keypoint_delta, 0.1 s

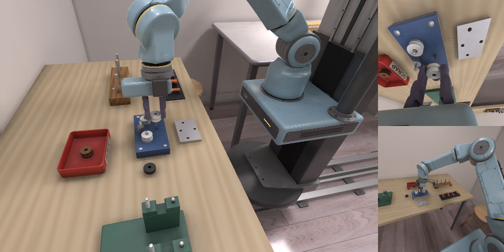R -57 313 418, 4 98 -17, 98 0 22, 24. Base. Camera 384, 2 64 77, 100 -4 0

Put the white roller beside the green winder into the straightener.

R500502500507500502492500499 B500500500
